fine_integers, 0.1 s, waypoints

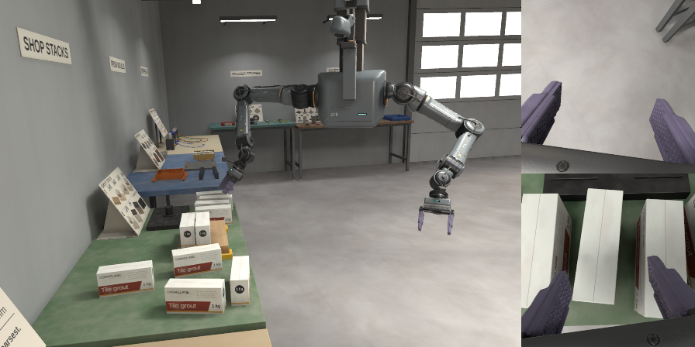R 211 -632 155, 26 -55 -79, -84 -53 10, 80. L 490 367 109, 60 -12 -79, -20 -98 0, 94. Base. Camera 2085 186 688, -93 -30 -22, -30 95 -4
21146,-63244,15453,23455,-12365,7232,8035,49035,36702,10932,28966,-2858,9966,9400,0,0,0

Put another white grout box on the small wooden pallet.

16921,-70362,14236,21930,-14620,7781,8035,49065,36678,10990,28911,-2737,9982,9400,19,-3,0
